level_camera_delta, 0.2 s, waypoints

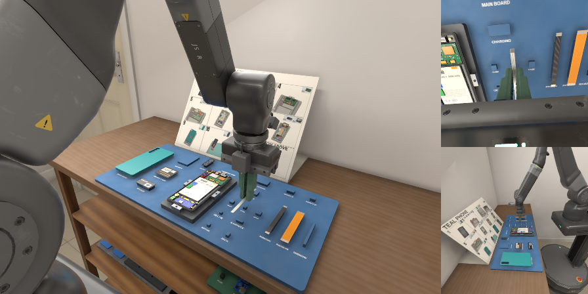R 62 332 458, 1 100 0, 83 -1 -56, 5. Camera 384, 0 43 90, 100 -1 0

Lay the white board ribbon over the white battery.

R455499525500500501495
